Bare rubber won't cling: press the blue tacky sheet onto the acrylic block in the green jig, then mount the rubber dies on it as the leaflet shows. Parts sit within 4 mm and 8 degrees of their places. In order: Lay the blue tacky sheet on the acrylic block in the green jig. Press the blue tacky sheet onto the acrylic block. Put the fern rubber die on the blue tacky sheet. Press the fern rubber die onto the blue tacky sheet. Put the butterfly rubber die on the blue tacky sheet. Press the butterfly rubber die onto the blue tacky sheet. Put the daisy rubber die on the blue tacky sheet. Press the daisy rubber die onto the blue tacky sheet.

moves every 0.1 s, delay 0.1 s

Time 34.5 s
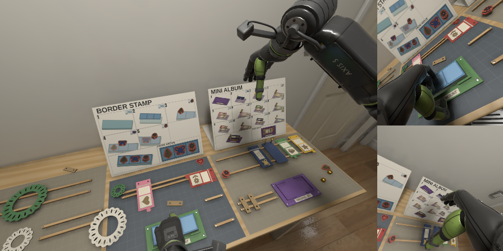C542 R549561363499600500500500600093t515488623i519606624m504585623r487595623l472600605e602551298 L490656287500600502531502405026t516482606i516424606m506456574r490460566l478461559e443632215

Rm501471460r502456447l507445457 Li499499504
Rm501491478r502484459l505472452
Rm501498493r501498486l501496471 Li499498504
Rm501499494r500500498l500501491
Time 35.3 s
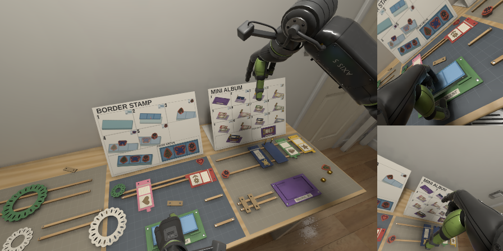C542 R551562363500600500501500600066t515490624i515599625m506544574r490540567l479539560e603551298 L490655286500600502531502405026t516482606i516424608m506456574r490460566l478461559e443632215

R547530495500511500500i501488484 L489472509500501500500
R553534494500514500500i501492488 L477465520502502500500i501501498
R556536494500517500500t500501497i500497492 L465466531503503501500e490505531
R555536494500519499500t500505493i500499497 L457471538505503502500i501501497e480504535
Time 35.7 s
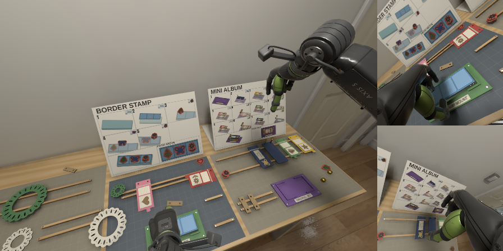C542 R572576361499600500519500598042t515504625i516579610m506544574r490540566l479539560e616559284 L483644293500600503529503404027t516482606i516423609m506456574r490460566l478461559e442634223

R555536494500520499500t500510486 L453475542507504502500i500500499
R555536494500521500500t501514489i500497499 L453475541508505502500
R556536494500522500500t500500499i500500499 L454473539508505502500
R556535493500522499500t500500498 L455469537509505502500
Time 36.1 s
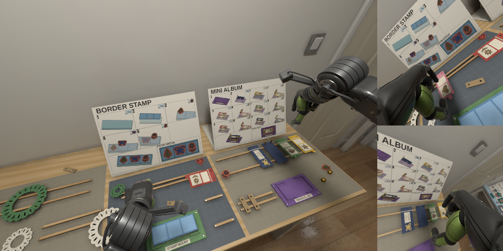C542 R594590359499600500544500590032t516514614i516578608m506544574r490540566l479539560e623563274 L466634308497599511523511403026t516482606i516424608m506456574r490460566l478461559e433634232

R557535494500523499500t499502498i500497499 L456465536509505502500
R556536494500523499500t500514495i502489497m500500497r500500497l500501498 L458460533509505501500e469487530
R556536494500522499500t500502494i500501500m501500500r500499500l500501500 L459457531509504501500e470485531
R555537494501522500500t500496497m500500501l500500501 L461455528508504501500
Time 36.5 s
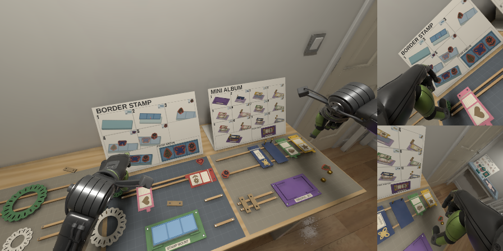C542 R618606357500600500571501570026t516518612i517574606m506544574r490540566l479539559e626566267 L448620325496597523515523404026t516482606i516424608m506456574r490460566l478461559e420630245

R553539494501521500500t500494496i499507502r500500502l500500501 L464455525506504501500
R549543495500520499500 L470460520505503500500
R545547496500518499500 L476468515504502500500
R538551496500516499500 L485480509
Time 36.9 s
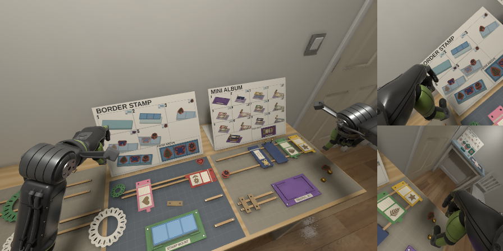C542 R644627355499600500591501541030t516516607i516578608m506544575r490540566l478540559e624572268 L432600337497594533509533406026t516482606i516424608m506456574r490460566l478461559e409621261

R530554496501515499500 L493491503
R518550497501511499500
R508541498500508499500
R501524500
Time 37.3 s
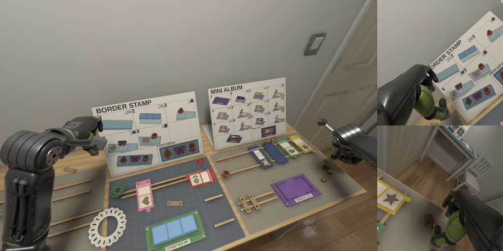C542 R656647353499600500597501524030t516516607i516578608m506544575r490540567l478540559e619578273 L430596339497594534509534406026t516482606i516424608m506456574r490460566l478461559e408620262

hold
hold
R498498499
hold
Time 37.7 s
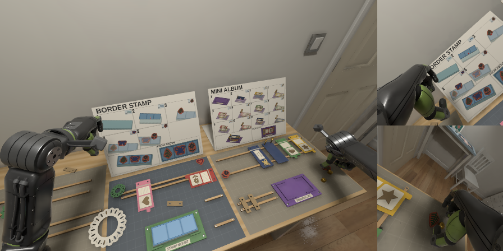C542 R656653354500600500598500521030t516516607i516578608m506544575r490540567l478540559e617582276 L430597339497594534509534406026t516482606i516424608m506456574r490460566l478461559e408620262

R498502499501501500500
R496506500
R496509500
R497509499
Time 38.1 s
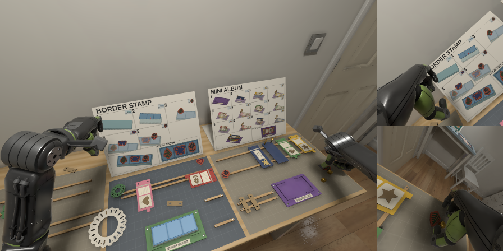C542 R656655354500600500598500520030t516516607i516578608m506544575r490540567l478540559e616582276 L430597339497594534509534406026t516482606i516424608m506456574r490460566l478461559e408620262

R498508499
R499506499t500502500i500498500
R499504499t501505500i501495500
hold
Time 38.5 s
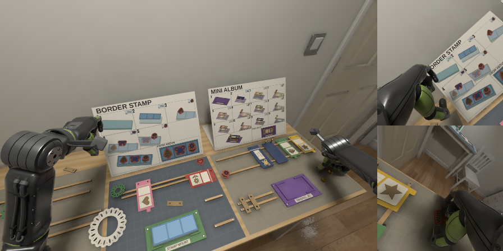C542 R655659354500600500598500520029t516516607i516577608m506544575r490540567l478540559e614584277 L430597339497594534509534406026t516482606i516424608m506456574r490460566l478461559e408620262

Rt501505500i501495500
R499500499i500495500
R499500499500501500500t500499500i500499500r500500499
Rt500502499i500496499m500500498r500500498l501500499
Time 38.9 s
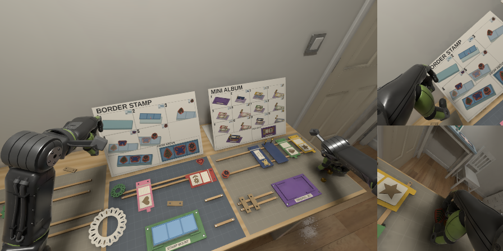C542 R655659354500600501598500520023t517520607i517573608m506544575r490540567l478540559e614584278 L430597339497594534509534406026t516482606i516424608m506456574r490460566l478461559e409620262

Ri500497499m500500497r500500497l500500498
Rt500504499i500496499m500500497r500500497l500500497
Rm500500497r500500497
R499497499m500500497l500500498
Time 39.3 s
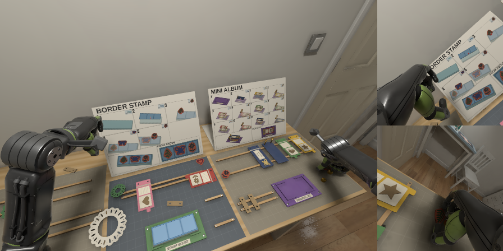C542 R655660354500600501598500519023t516520606i517573607m506544571r490540563l478540557e614585278 L430597339497594534509534406026t516482606i516424608m506456574r490460566l478461559e409620262

R499493499m500500497r500501498l501501498
R497484498500501500500m500500497r500501498
R494474497500502500500
R484467492500507500500r500501498l500500499
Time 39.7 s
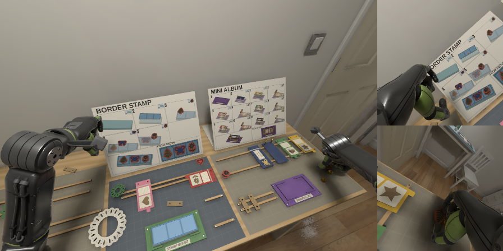C542 R655655353500600500598500518023t516520607i517573607m506544568r490541561l479541555e615583277 L430597339497594534509534406026t516482606i516424608m506456574r490460566l478461559e408620262

R472466488500513500500m500500499
R462472484500519500500l500500499
R455480481500523500500m500500499
R451487479499525500500r499500499l500500499
